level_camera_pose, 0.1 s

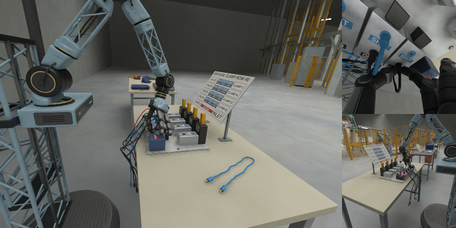R -86 366 807, -21 90 -38, 77 -8 -63, 5, tips 0 -15 174, 30 108 170, 0 14 177, -30 99 175. Base. Camera 1309, 2 32 95, 100 -5 0
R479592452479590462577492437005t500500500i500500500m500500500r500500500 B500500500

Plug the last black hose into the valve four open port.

R479592452479590461577491437000t500529484m500453469r500501500
